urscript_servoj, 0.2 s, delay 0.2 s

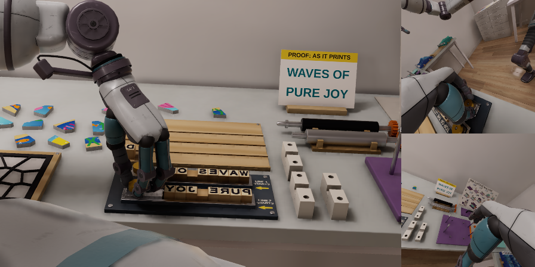R joints 129 63 -62 101 -105 89 -146, 774 -385 314, 0 0 -100, 100 0 0, 119, tips 21 -14 152, 30 130 154, 6 130 155. L joints 129 46 -97 102 122 -63 -59, 681 80 42, 1 0 -100, 28 96 0, 15, tips 22 -37 153, 33 -72 154, 9 -73 154. Torso joints 280. Camera 26 -273 502, 84 32 -45, 37 -93 5
servoj([2.2519, 1.1052, -1.0894, 1.7597, -1.8329, 1.5575, -2.5491]) # right
rq_move(0) # right
set_thumb([0.021, -0.014, 0.152]) # right
set_index([0.030, 0.130, 0.154]) # right
set_middle([0.006, 0.130, 0.155]) # right
servoj([2.2547, 0.8026, -1.6889, 1.7856, 2.1280, -1.0918, -1.0318]) # left
rq_move(222) # left
set_thumb([0.022, -0.037, 0.153]) # left
set_index([0.033, -0.072, 0.154]) # left
set_middle([0.009, -0.073, 0.154]) # left
set_torso([0.280])

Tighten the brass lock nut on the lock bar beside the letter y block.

servoj([2.2481, 1.1061, -1.0910, 1.7601, -1.8338, 1.5540, -2.5489]) # right
servoj([2.2218, 0.7422, -1.6539, 1.7006, 2.1916, -1.2621, -1.2729]) # left
rq_move(254) # left
set_thumb([0.023, -0.060, 0.146]) # left
set_index([0.031, -0.062, 0.150]) # left
set_middle([0.008, -0.062, 0.149]) # left
set_torso([0.281])
